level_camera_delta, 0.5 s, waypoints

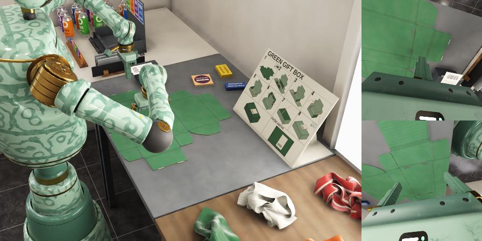R -119 934 1316, -11 96 24, -90 1 -43, 110. L -226 932 1611, 0 100 -1, -43 1 90, 0. Base. Camera 1903, 0 59 81, 100 1 0

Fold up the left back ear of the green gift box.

R504530542509500504461 L520526507500500500500 B500500500
